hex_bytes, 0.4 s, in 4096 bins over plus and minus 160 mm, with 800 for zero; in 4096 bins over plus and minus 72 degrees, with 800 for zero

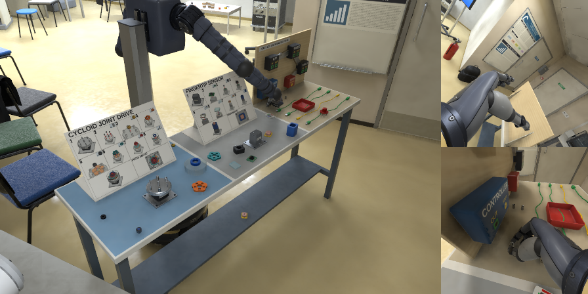R 308 942 1882, -37 81 45, 77 -1 64, 0, tips 15 37 125, 16 60 126, 6 44 70, -10 40 62, -21 39 57. L -132 499 2191, 91 7 -41, -42 6 -91, 96, tips 15 12 123, 21 -106 124, 4 -106 125, -13 -107 122, -28 -104 102. Base. Camera 963, 1 56 83, 100 -1 0

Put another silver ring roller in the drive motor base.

95B80B616800800800FFF800800800800800800800800800800800800800800800800800800800800800000800800800800800800800800800800800800800800800800800800
